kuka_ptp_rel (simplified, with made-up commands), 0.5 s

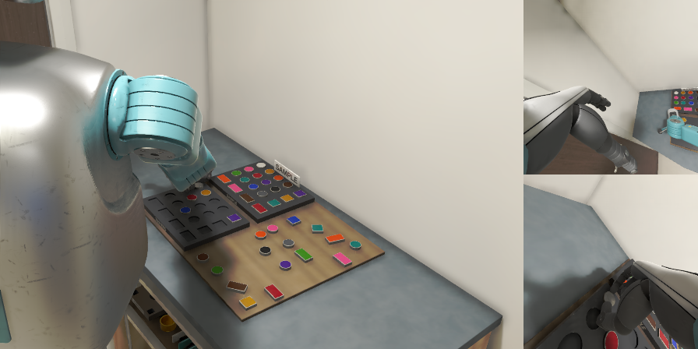R joints 49 -1 -42 40 -9 -68 71, 603 -171 21, -4 -7 -100, 82 -57 1, 11, tips 18 28 107, 18 64 108, 7 44 63. L joints 117 1 -59 70 66 -113 60, 473 -8 599, 0 0 -100, -100 0 0, 96, tips 15 12 123, 21 -106 124, 4 -106 125. Torso joints 435. Base. Camera -668 -440 830, 86 7 -51, 10 -99 3

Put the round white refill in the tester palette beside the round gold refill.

R: PTP_REL {A1 -1.84, A2 1.55, A3 0.41, A4 4.11, A5 0.02, A6 -0.10, A7 0.60}
R: GRIP(11.1)
R: SET_thumb({thumb_x 0.2, thumb_y -6.0, thumb_z 2.6})
R: SET_index({index_x -1.0, index_y 7.5, index_z 2.8})
R: SET_middle({middle_x 0.0, middle_y -0.8, middle_z 0.0})
